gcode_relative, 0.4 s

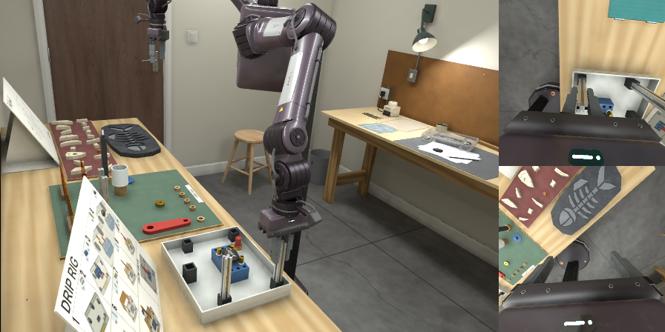R 504 -182 393, 0 0 -100, 0 -100 0, 110. L -80 687 108, 0 1 -100, 81 58 0, 18. Base. Camera -58 1468 655, 8 -92 -39, -99 -12 8

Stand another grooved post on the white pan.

T2 G91 G1 X-0.6 Y0.2 Z4.3 A0.0 B0.0 C0.0 S29.6
